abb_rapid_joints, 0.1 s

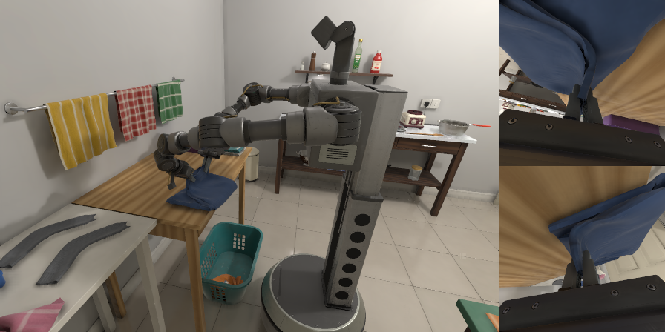R joints 88 26 -121 82 -18 17 81, 613 -79 174, 12 66 -74, -96 26 8, 5. L joints 84 5 -119 40 -40 56 44, 637 34 174, -22 -63 -74, 96 -25 -8, 7. Torso joints 740. Base. Camera 225 977 714, 13 -90 -42, -99 -16 2
T_ROB_R: MoveAbsJ [88.4,26.2,-121.1,82.3,-18.0,17.0,81.1], vmax, fine, tool0;
T_ROB_R: g_MoveTo 5.0;
T_ROB_L: MoveAbsJ [83.9,4.5,-119.2,39.7,-39.9,55.5,44.1], vmax, fine, tool0;
T_ROB_L: g_MoveTo 6.7;
Set_torso [739.5];
Set_base [0.0,0.0,0.0];

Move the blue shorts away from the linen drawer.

T_ROB_R: MoveAbsJ [86.6,25.1,-121.0,78.3,-17.9,19.9,80.6], vmax, fine, tool0;
T_ROB_R: g_MoveTo 0.0;
T_ROB_L: MoveAbsJ [81.4,0.1,-124.7,30.0,-36.9,62.9,45.4], vmax, fine, tool0;
T_ROB_L: g_MoveTo 6.6;
